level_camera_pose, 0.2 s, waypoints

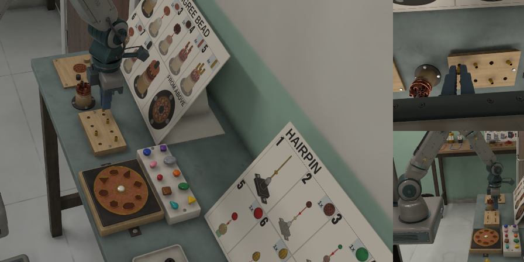R -95 927 1004, 0 100 0, 42 0 -91, 6. Base. Camera 984, 10 70 71, 99 -15 0
R476732501500600500542500409006 B500500500

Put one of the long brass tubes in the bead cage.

R472724506500600500542500409006
